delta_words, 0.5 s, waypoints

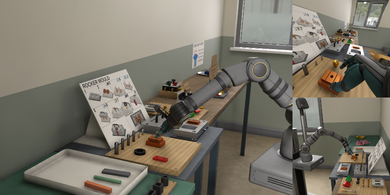R 71 502 1372, -54 79 29, 47 -1 88, 30, tips 13 10 105, 13 69 105, 6 37 62. Base. Camera 557, 1 25 97, 100 -2 0

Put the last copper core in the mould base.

R left 17 down 23 away 11 tipaway 0 close 1t500500500i500501500m500499500 B500500500
